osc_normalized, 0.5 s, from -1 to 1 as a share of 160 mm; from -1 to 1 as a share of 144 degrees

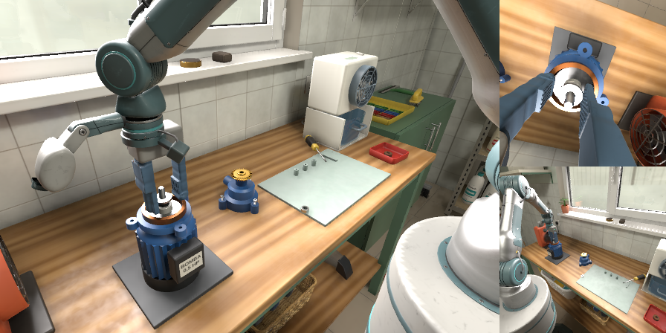R 346 488 196, 1 0 -100, -39 92 0, 42. Base. Camera -127 487 539, 81 -31 -50, -35 -94 3

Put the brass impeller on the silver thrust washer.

[0.021, -0.014, 0.237, 0.000, 0.000, 0.000, -0.60, 0.000, 0.000, 0.000]
